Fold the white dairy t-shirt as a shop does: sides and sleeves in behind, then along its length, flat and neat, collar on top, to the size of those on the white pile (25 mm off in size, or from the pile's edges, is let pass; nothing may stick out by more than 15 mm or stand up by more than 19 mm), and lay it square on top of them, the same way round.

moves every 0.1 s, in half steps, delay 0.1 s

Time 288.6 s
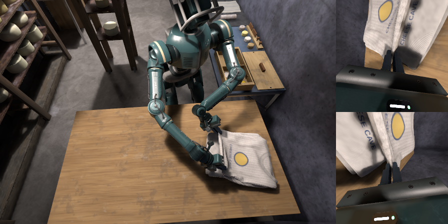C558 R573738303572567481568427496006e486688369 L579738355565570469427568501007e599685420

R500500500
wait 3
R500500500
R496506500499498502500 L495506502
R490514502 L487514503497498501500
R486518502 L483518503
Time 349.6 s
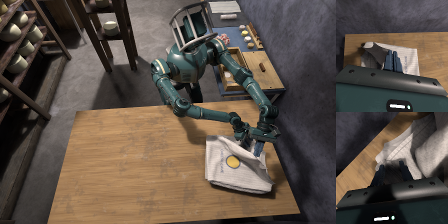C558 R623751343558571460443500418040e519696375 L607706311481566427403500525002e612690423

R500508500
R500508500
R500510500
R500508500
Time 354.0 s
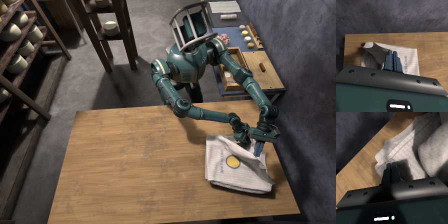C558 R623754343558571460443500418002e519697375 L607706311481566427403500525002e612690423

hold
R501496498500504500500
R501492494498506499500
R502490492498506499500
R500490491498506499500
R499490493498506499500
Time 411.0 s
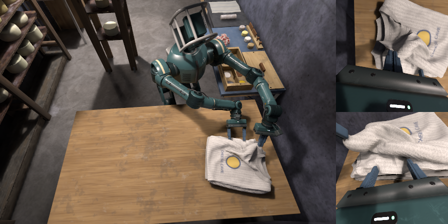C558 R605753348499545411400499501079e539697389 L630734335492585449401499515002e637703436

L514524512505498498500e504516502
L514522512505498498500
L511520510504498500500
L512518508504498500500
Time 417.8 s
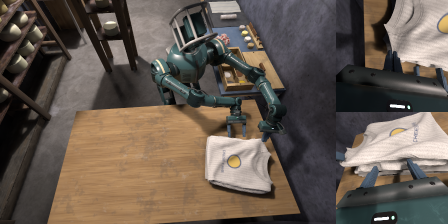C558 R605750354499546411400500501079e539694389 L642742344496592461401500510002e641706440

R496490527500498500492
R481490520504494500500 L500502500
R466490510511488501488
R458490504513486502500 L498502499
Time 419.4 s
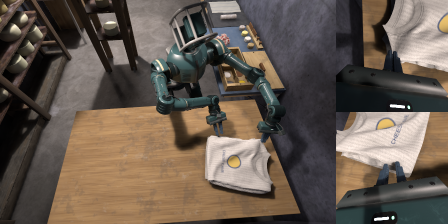C558 R577744356525572435407500464015e497681371 L641743344496592461401500510002e641706439

R470500480511486505500e447494498
R481500488508492502500
hold
R500502500500500500500
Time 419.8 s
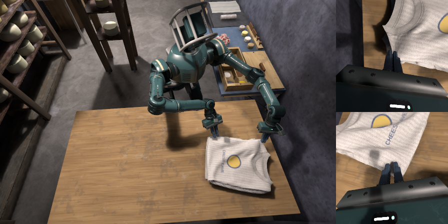C558 R571745352528577442410501457010e486680371 L641743344496592461401500510002e641706439

hold
hold
R499510497
R497518496
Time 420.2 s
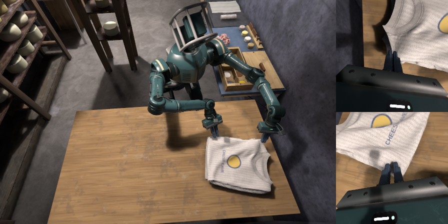C558 R571745352528576442410500457010e486681370 L641743344496592461401500510002e641706439

R497520496
R499518497
R501518498
R501514498
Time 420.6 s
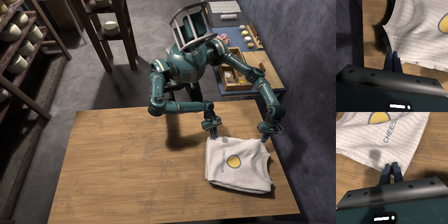C558 R571749352528576442410500457010e487683370 L641743344496592461401500510002e641706439

R500510500
R500512500
R500512500
R500512500
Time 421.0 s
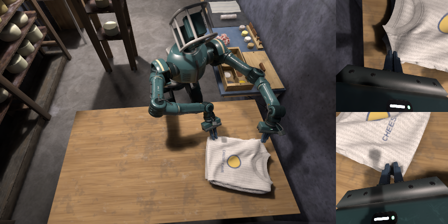C558 R571752352528576442410500457010e487685369 L641743344496592461401500510002e641706439

hold
hold
hold
R496506500 L497502501
hold
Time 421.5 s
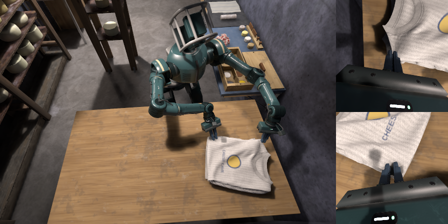C558 R571752352528576441410500457010e487685369 L641743344496592461401500510002e641706439

R493504501 L497504501
R491504500 L497504501
R491506500 L496502500
R491504500 L496502498
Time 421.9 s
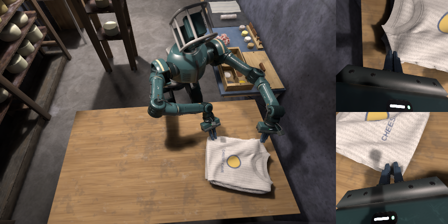C558 R570752352528576442410501457010e486685369 L640744344496592461401500510002e641707440

R490504502 L496502500
R490504502 L496502500
R493504501 L497502501
R493504501 L496504500
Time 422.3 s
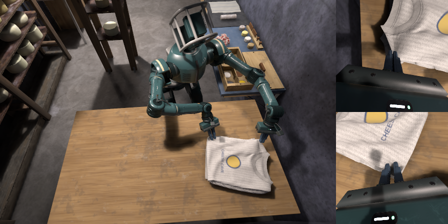C558 R569753352528576442410501457010e485685369 L639744344496592461401500510002e641707440

R490504502
R490504502 L497502501
hold
hold
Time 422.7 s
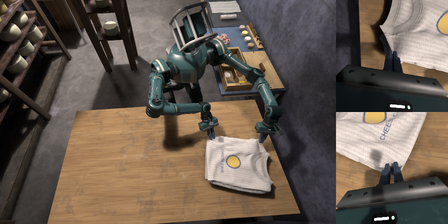C558 R567753352528576442410501457010e484685369 L638745344496592461401500510002e641707440

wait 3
L500504500
L501510503
L501512503
L502512501
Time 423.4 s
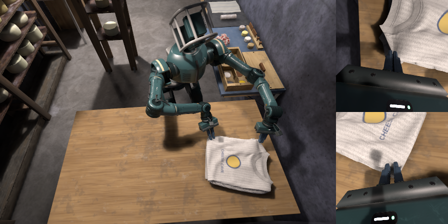C558 R567753352528576442410501457010e483685369 L639746345496592461401500510002e641708440

L502510501
L503510504
L501510503
L500510500
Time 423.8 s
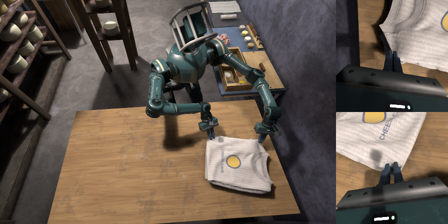C558 R567753352528576442410501457010e483685369 L639748345496592461401500510002e642709441

L501510498
L500510500
L500510500
L500510500
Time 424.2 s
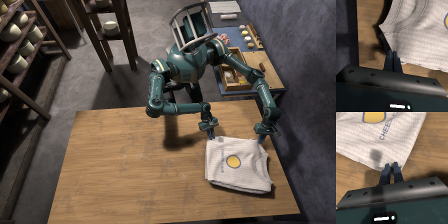C558 R567753352528576442410501457010e483685369 L639750345496592461401500510002e642710441

L500512500
L502510501500500500510
L504506500500500500508
L505502498500500500510
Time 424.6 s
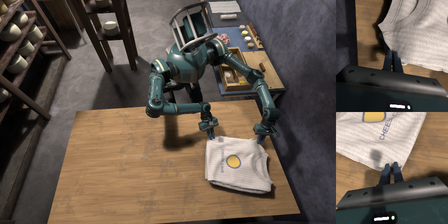C558 R567753352528576442410501457010e483685369 L639752345496592461401500510008e642711441

L505500498
L508500497500500500512
L508500497
L505500498
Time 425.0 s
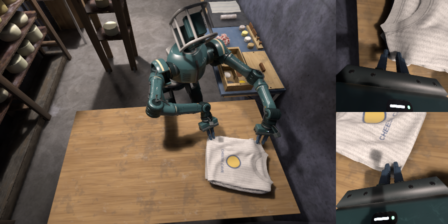C558 R567753352528576442410501457010e483685369 L641753345496592461401500510027e642711441

hold
hold
hold
R498490499e503486504 L502488501
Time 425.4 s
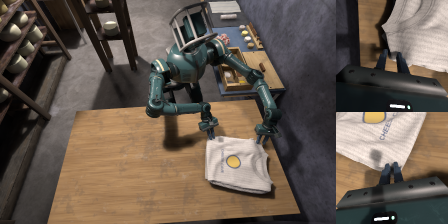C558 R567753352528576442410501457010e483685369 L642753345496592461401500510027e642711441

R498478499 L504478502
R499470502 L504472502
R500468500 L503474504
R506462492501492503500 L506472510
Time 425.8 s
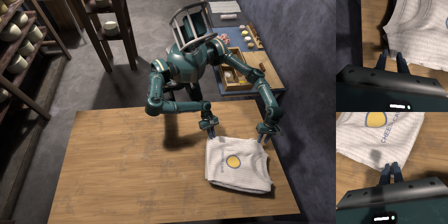C558 R567748352528576442410500457010e483682370 L642748345496592461401500510027e642709441

R512458481501486503500 L510470516
R513456478500484500500 L514470521
R512456477500482500500 L513472522
R513458478502482501500 L513472520
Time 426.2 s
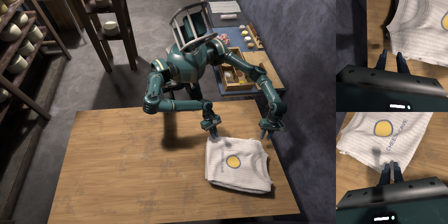C558 R569739349533577445414500448010e480679371 L644742349496592461401500510027e645707443

R513458478502482501500e490484506 L513472520
R513458478500484500500e490484506 L514472521
R512460479500484500500e493490505 L513474520
R509474487 L508484511
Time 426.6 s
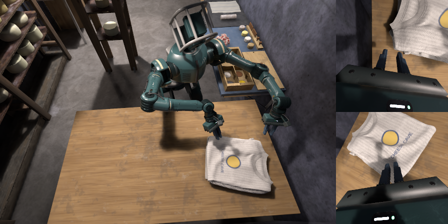C558 R572730344539578450422500438010e477676372 L647735353496592461401500510027e648704447

hold
L500500500
hold
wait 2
R500502500
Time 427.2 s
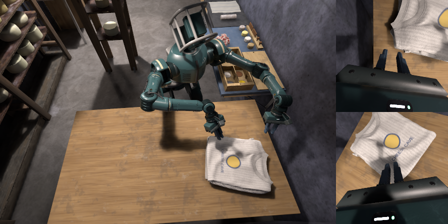C558 R573728343540578452424500436010e477675373 L648734354496592461401500510027e649704448

hold
R498502499
hold
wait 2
R513500497
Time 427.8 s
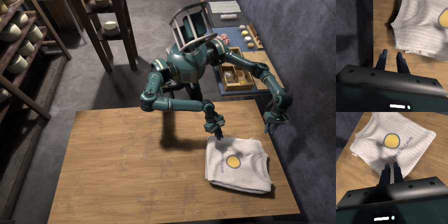C558 R573728342540578452424500436010e477676373 L648734354496592461401500510027e649704448

R523500494500500500514
R533500492
R538500490500500500521
R545500487
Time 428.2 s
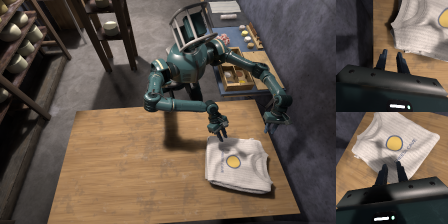C558 R578728341540578452424500436029e481676372 L648734354496592461401500510027e649704448

R549500487500500500517
R549500487
R549498487501500498517
R547500486
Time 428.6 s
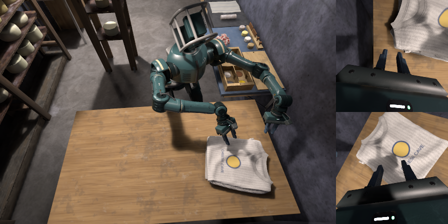C558 R589728338540578452424500436055e492677372 L648734354496592461401500510027e649704448

R542500487500500500518
R534498490
R526500493
R513500496
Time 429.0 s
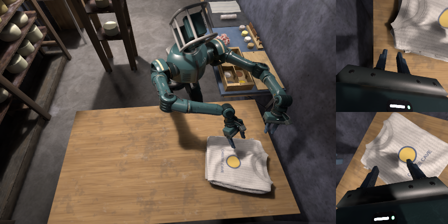C558 R597728335540578452424500436077e501679373 L648734354496592461401500510027e649704448

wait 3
R500500500
hold
hold
R500498500
hold
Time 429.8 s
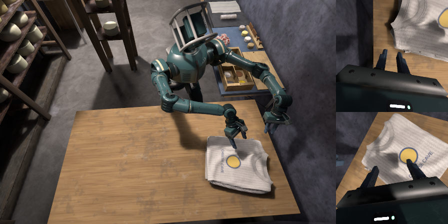C558 R598728335540578452424500436077e503679373 L648734354496592461401500510027e649704448

hold
hold
R482502482497494496500e474498494
R462506463493490492503
R453506456491490491500
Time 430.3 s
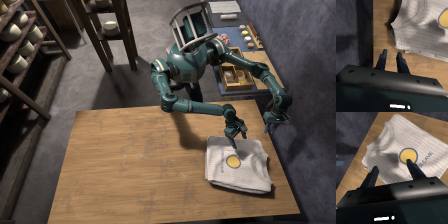C558 R597728334542577452425500434077e501679373 L648734354496592461401500510027e649704448

R454508457493490492500
R458504459493488492500
R456506458493488492504
R455506460493490492500
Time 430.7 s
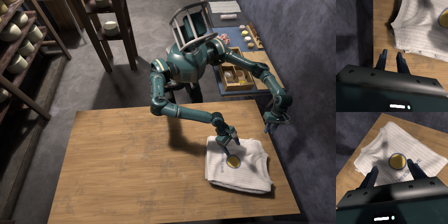C558 R587729324551571451430501428080e487682370 L648734354496592461401500510027e649703448

R456506458491490491503
R456506458491490491500
R456504458493490492500
R456504458493490492500e458518504
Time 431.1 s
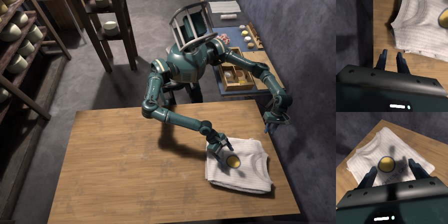C558 R577731315559565452436500423087e476688369 L648734354496592461401500510027e649703448

R456506458493490492505e459516506
R454514462494490490500
R457522465494490490500
R458524468494490490500
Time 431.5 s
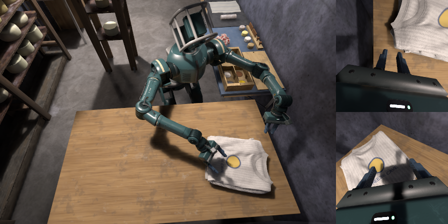C558 R567732307567558453443500418092e467692370 L648734354496592461401500510027e649704448

R460524469494488490505
R458524468495488488500
R458524468495490488500
R458524468494490490500
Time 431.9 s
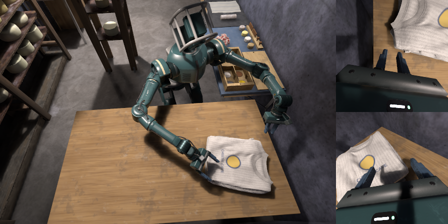C558 R558738300575551457450501414097e461702371 L648734354496592461401500510027e649704448

R458524468494488490505
R458526468494488490500
R460526469494490490500
R460524469494490490500
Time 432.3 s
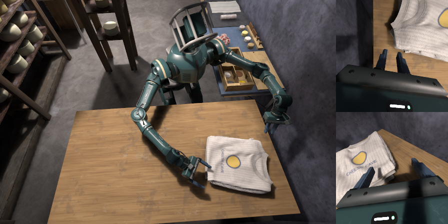C558 R549743293582543461457501410102e459715373 L648734354496592461401500510027e649704448

R461522471494490490500
R477514484
R494506495498498499503
hold
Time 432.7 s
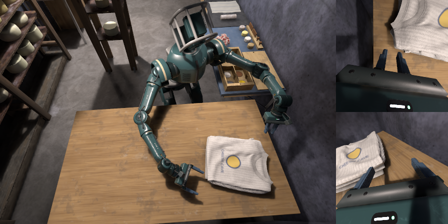C558 R541747287587536465463500407102e461722373 L648734354496592461401500510027e649704448

R500500500
hold
hold
hold
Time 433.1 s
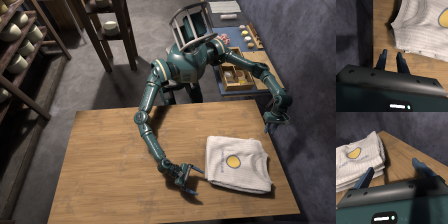C558 R541747287587536465463500407105e462722373 L648734354496592461401500510027e649704448

R508494502501502503500 L497494510500498500500
R513486504503504504496 L495486520498496499500
R518480509503504504500 L495482529496494498500
R521478511504504506496 L494480530496492500500
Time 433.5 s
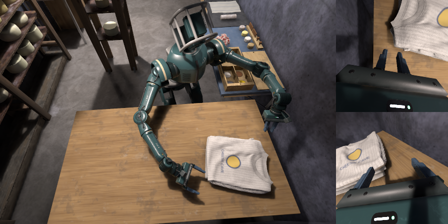C558 R543745288585538464461501408101e461720373 L647732357497592460400501508027e650703450

R525480512504506506500 L493480532496490500500
R528476512504508506497 L491478536496490500500
R530474512505508507500 L491474540494490499500
R533472514506508510497 L490472542494490499500
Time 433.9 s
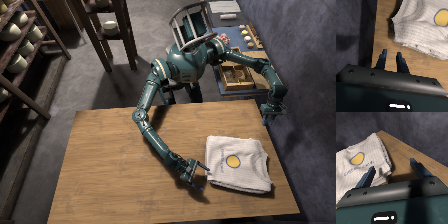C558 R549740290582543461457501410095e461715372 L645728365501590456400501501027e655703457

R536474518506508510500 L489470544496488500500
R537474516506510510497 L489470544496488500500
R538476517506510510500 L489470548494488499500
R542474519506510510497e525446495 L488470550494488499500
